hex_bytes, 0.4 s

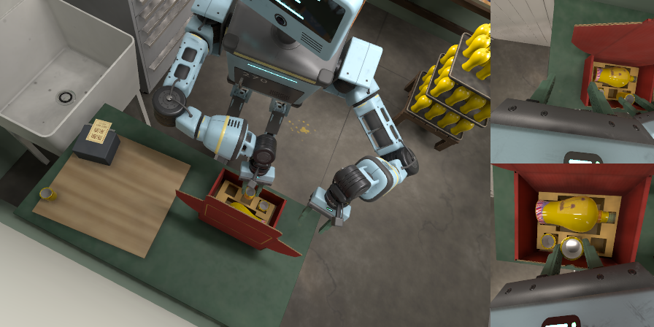R 187 998 296, -4 93 -37, -99 1 14, 39. L 359 885 169, -22 90 -37, -86 0 52, 62. Base. Camera 1137, 15 92 37, 99 -17 0

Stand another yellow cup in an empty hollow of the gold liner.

7877D593D800800800B388008008008008008006E8800800800
